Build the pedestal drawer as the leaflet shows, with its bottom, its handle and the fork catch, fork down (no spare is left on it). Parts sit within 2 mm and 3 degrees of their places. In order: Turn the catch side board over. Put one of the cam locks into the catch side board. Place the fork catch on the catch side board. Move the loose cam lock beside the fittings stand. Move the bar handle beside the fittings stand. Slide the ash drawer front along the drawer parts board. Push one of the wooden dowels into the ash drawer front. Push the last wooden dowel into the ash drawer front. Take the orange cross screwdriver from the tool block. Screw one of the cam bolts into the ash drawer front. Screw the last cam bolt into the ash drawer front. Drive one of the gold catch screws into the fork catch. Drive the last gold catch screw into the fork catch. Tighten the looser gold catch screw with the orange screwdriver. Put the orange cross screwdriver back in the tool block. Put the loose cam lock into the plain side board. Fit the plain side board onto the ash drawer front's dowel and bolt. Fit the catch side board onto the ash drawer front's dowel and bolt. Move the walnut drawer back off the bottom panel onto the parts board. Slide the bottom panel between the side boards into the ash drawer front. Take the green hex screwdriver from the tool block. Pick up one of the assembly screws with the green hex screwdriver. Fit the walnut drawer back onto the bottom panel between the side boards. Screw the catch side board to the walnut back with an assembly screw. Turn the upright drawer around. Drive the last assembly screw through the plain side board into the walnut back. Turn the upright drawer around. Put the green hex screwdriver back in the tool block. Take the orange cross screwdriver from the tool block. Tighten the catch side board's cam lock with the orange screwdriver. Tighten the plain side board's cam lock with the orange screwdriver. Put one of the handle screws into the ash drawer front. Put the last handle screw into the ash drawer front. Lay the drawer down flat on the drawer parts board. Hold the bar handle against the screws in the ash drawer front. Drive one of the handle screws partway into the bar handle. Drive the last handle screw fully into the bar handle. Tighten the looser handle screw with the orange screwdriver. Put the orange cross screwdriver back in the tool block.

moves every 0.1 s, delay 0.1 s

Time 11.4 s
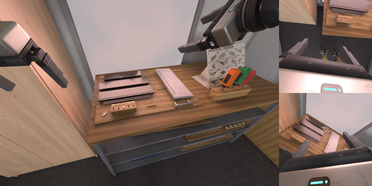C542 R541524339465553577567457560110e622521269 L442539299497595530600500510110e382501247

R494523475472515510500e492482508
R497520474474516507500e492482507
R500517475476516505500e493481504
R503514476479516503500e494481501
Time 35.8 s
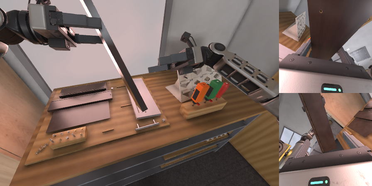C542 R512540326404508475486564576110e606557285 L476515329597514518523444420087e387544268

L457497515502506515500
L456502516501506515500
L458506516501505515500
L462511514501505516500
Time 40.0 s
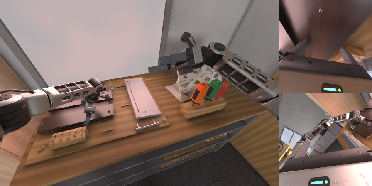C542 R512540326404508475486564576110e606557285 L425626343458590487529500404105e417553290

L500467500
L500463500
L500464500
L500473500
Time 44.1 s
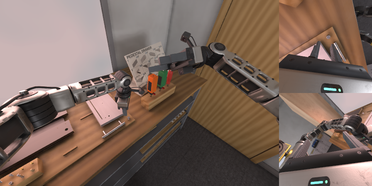C542 R512540326404508475486564576110e606557285 L484619344499600500492500400033e433554294

L502500500500500499500
hold
hold
L501505499
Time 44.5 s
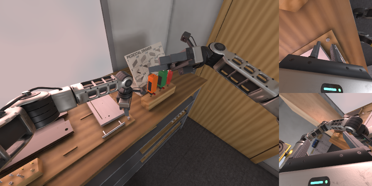C542 R512540326404508475486564576110e606557285 L485619343500600500492500400033e433554294

L502511497
L503515495500501500500
L503517495
L502516497
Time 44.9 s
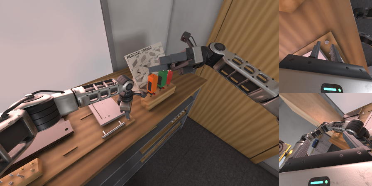C542 R512540326404508475486564576110e606557285 L486624342500600500491500400033e434557294

L501512499
L500508499
L500505500
hold
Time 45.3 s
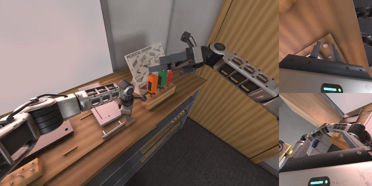C542 R512540326404508475486564576110e606557285 L486629341500600500491500400033e435559293

hold
L500500500500500500467
hold
hold
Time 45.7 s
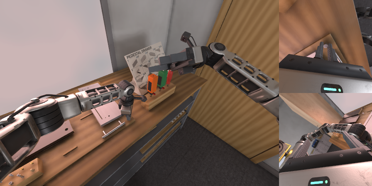C542 R512540326404508475486564576110e606557285 L486629342500600500491500400013e436560293

hold
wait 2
L500492500
L499484500
L497475499500498500500
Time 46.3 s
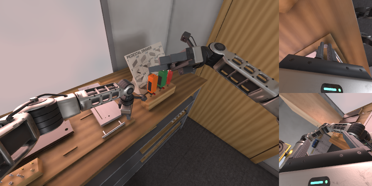C542 R512540326404508475486564576110e606557285 L486627342500600500491500400013e435559293

L494472498500495500500e487485503
L488478497500490500500
L484487496499486500500
L480494495499484500500
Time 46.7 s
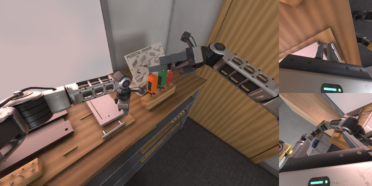C542 R512540326404508475485564576110e606557285 L482617340500600500502500400013e429554294

L479497494500483500500
L478498494500482500500
L478498494500482500500
L478498494500482500500
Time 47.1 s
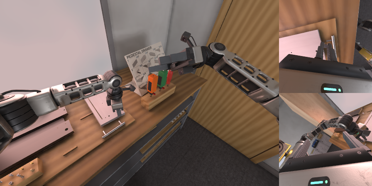C542 R512540326404508475485564576110e606557285 L473615338500600500528500404013e421554291

L479498494500482500500
L479498494499482500500
L479498495499482500500
L478498495500482500500
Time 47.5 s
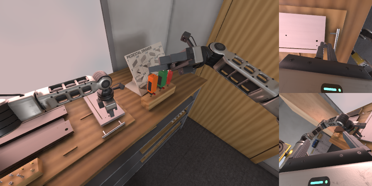C542 R512540326404508475485564576110e606557285 L464614335500600500554500416013e412555287

L478498494500482500500
L478498494500482500500e483496490
L478498494500483500500
L479498494499483500500
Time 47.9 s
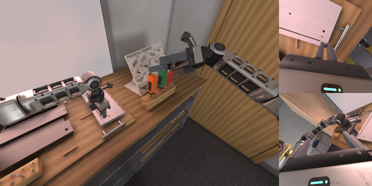C542 R512540326404508475485564576110e606557285 L454614333500600500575500434013e404554282

L479498494499482500500
L478498495500482501500
L478498495500482500500
L479498494500482500500
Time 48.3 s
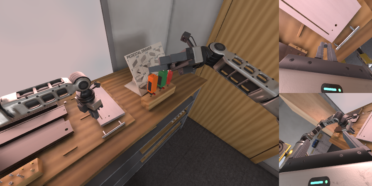C542 R512540326404508475486564576110e606557285 L444613330500600500590500456013e398553277

L479498494500482500500
L478498494500482500500
L478498495500482500500
L478498495500483500500
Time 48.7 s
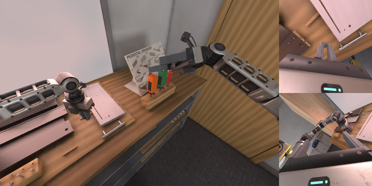C542 R512540326404508475485564576110e606557285 L435612328500600500599500483013e392553271

L479497494500483500500
L479497494500482500500
L478498494499482500500
L478498494499482500500
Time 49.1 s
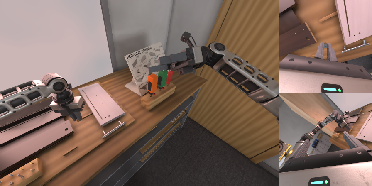C542 R512540326404508475485564576110e606557285 L425611325500600500599500510013e387552265

L478498494500482501500
L479498494500482501500e491493488
L479499495500483500500
L481501495500484500500
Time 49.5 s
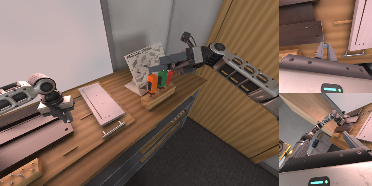C542 R512540326404508475485564576110e606557285 L416610323500600500593500537013e383550260

L483504495500486500500
L489510497500491500500
L494515499500495500500
L498515500
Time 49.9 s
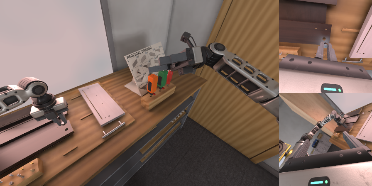C542 R512540326404508475486564576110e606557285 L409613321500600499585500553013e381550256

L500510500
L500505500
hold
hold
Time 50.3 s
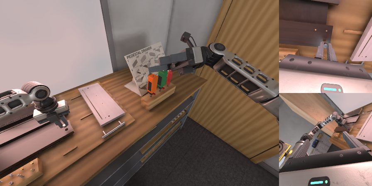C542 R512540326404508475486564576110e606557285 L409617321500600499584500554013e381551256

hold
L500502500
L499506500
L499509499
L498511499
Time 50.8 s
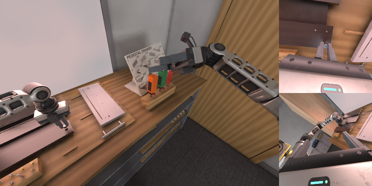C542 R512540326404508475486564576110e606557285 L409618321500600499584500554013e381552256

L498509499
L499507500
L499504500501500500500
L499503500
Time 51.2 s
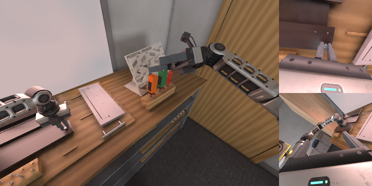C542 R512540326404508475486564576110e606557285 L408622321500600500584500554013e382553255

L500501499
L501501499
L501501501
L500501502
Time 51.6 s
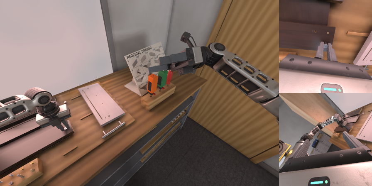C542 R512540326404508475486564576110e606557285 L408623320500600500584500554013e382553255

L499501501
L499501499
L501501499
L502501500
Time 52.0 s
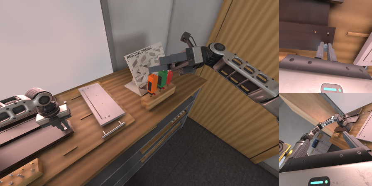C542 R512540326404508475486564576110e606557285 L408623321500600500584500554013e382553255

L501502501
L500502500
L499502500
L500502500
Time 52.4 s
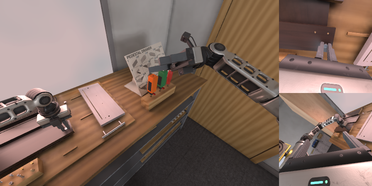C542 R512540326404508475486564576110e606557285 L408624321500600500584500554012e382554255

L500502500
hold
hold
hold
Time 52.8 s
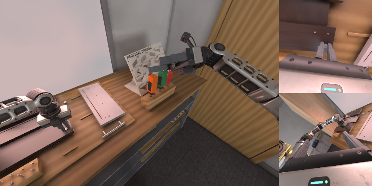C542 R512540326404508475486564576110e606557285 L408624321500600500584500554013e382554255

L500499500500500500510
L500500500500500500508
hold
L500500500
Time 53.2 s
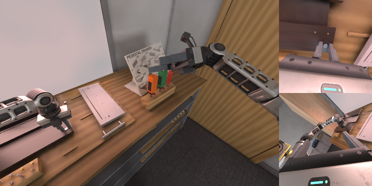C542 R512540326404508475486564576110e606557285 L408624321500600500584500554021e382554255

hold
L500498500
L500496500
L500495499
L500494499
